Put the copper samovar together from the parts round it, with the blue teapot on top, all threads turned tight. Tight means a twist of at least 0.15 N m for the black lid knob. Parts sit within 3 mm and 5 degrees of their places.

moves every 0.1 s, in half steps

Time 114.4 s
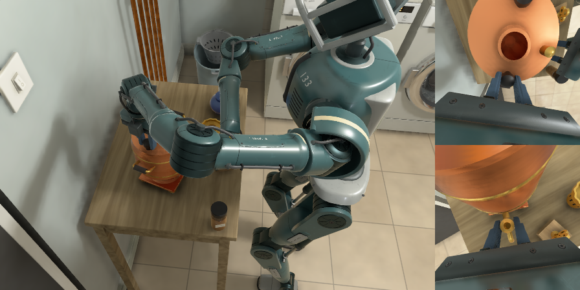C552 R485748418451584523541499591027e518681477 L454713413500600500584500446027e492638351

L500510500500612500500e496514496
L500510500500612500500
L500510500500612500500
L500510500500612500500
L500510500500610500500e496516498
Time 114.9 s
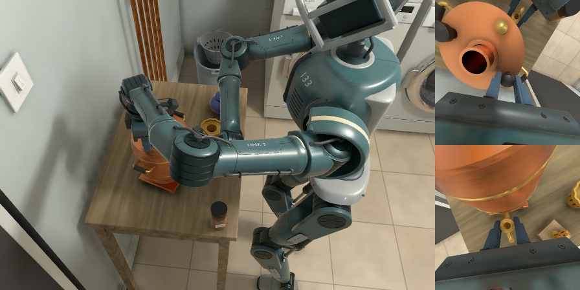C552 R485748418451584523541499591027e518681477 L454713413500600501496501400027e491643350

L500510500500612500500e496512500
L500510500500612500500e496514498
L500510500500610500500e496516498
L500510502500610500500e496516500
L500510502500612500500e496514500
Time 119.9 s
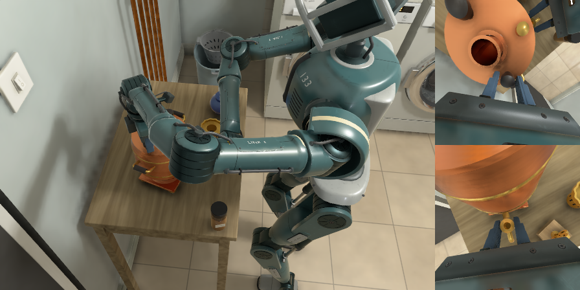C552 R485748418451584523541499591027e518681477 L454713413501600501550500413035e491641350

L500500500500390500500e504484506
L500498500500388500500
L500498500500388502500
L500500500500388500500e504480510
L500500500500398500500
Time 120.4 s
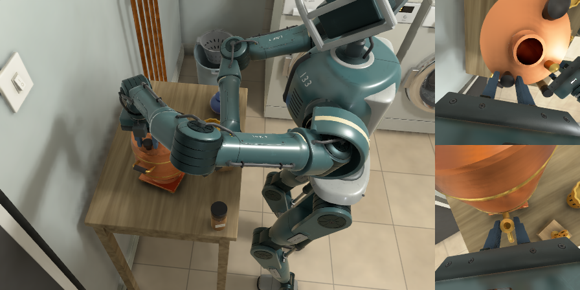C552 R485748418451584523541499591027e518681477 L454713413501600501600499499035e492637352

L500498500500436500500
L500500498
hold
L500500500500500500496
L500500500
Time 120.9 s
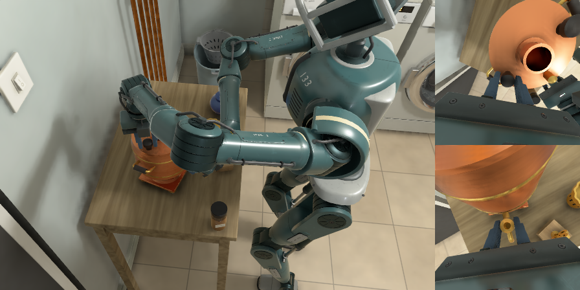C552 R485748418451584523541499591027e518681477 L454713413501600501598499518031e493636353

L500500500500500500496
hold
L500500500500502500496
hold
L500500500500508500496
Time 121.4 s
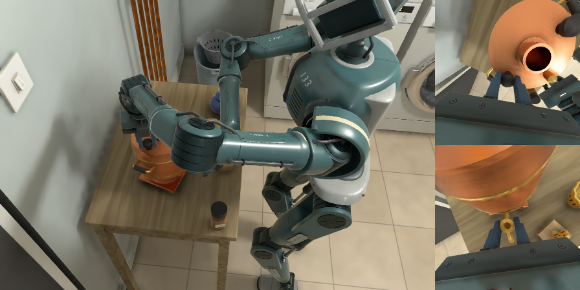C552 R485748418451584523541499591027e518681477 L454713413501600501599499517027e493636353

L500502500500546500500
L500504500500586500500e496512496
L500506500500606500500
L500506500500610500500
L500508500500612500500e494518498
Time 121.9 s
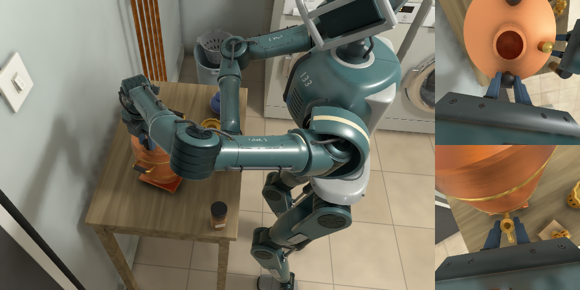C552 R485748418451584523541499591027e518681477 L454713413501600501578500438027e492639351

L500510500500612500500e496514498
L500510500500612500500e496516496
L500510500500612500500e496518494
L500510500500610500500e494522496
L500510500500612500500e496518496
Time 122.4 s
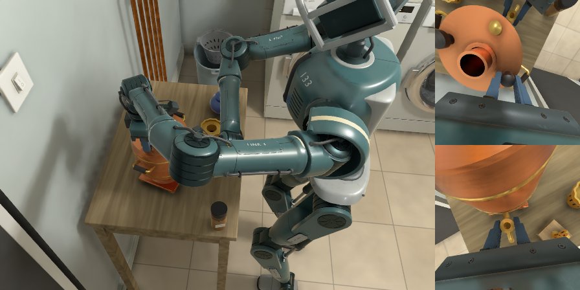C552 R485748418451584523541499591027e518681477 L454713413500600501487501401027e491643350

L502510500500612500500e496516496
L502510500500612500500e496516498
L502510500500612500500e496516498
L502510500500612500500e496516498
L502510500500612500500e496516498
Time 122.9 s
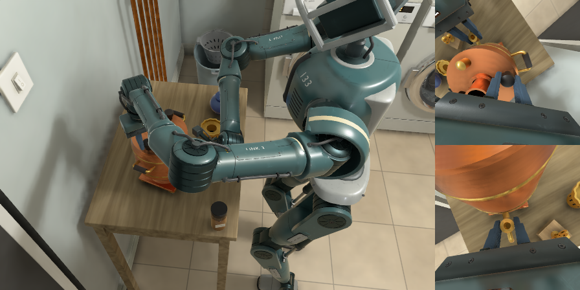C552 R485748418451584523541499591027e518681477 L454713413500600501408501462027e491646349

L500510500500610500500e498514496
L500510500500610500500e498512498
L500510500500612500500e498512498
L500510500500612500500e498512498
L500510500500612500500e498512498
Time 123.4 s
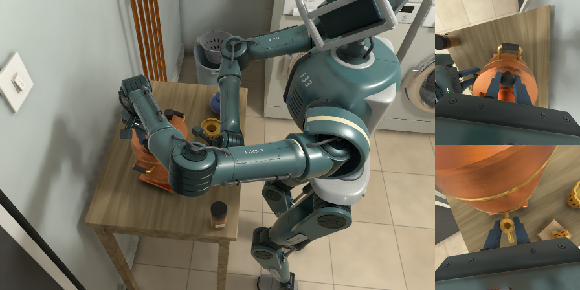C552 R485748418451584523541499591027e518681477 L454713413500600501420500560027e490649348

L500510500500610500500e498512498
L500510500500612500500e498512498
L500510500500612500500e498512498
L500510500500612500500e498512500
L500510500500612500500e498512500
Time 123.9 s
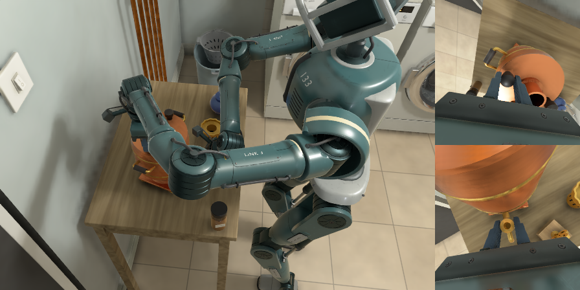C552 R485748418451584523541499591027e518681477 L454713413501600501511499599027e490651348

L500510500500612500500e498510500
L500510500500612500500
L500510500500604500500
L500510500500566500500
L500510500500524500500
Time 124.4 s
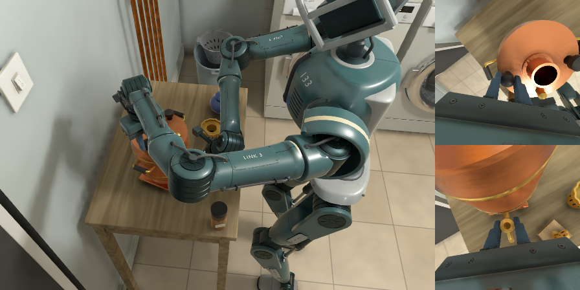C552 R485748418451584523541499591027e518681477 L454713413500600500579499561027e490653347

hold
hold
L500510500500500500510
L500510500500500500508
hold
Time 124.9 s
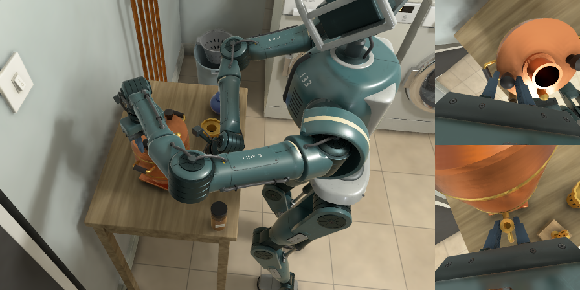C552 R485748418451584523541499591027e518681477 L454714413501600500580499560035e490654347

hold
L500498500500494500500
L500498500500458500500e500494502
L500498500500422500500
L500498500500406500500e500490504
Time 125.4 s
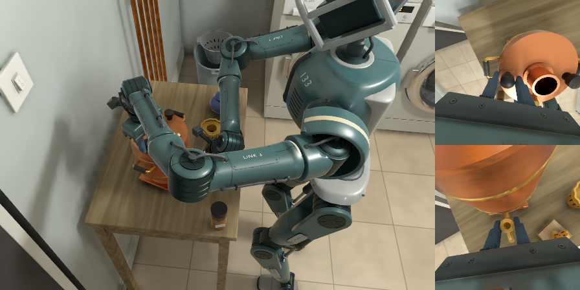C552 R485748418451584523541499591027e518681477 L454714413501600500551499586035e490653347

L500498500500402500500
L500498500500400500500
L500498500500402500500e502490500
L500500500500402500500
L500498500500400500500
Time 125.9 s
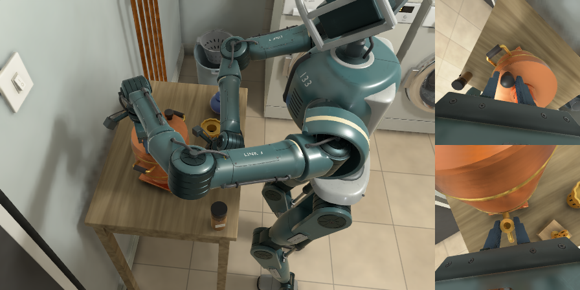C552 R485748418451584523541499591027e518681477 L454714413501600501462500592035e490651348

L500498500500402500500e502490500
L500498500500402500500
L502498502498400500500
L502500500498410500500e502490502
L500500500500442500500
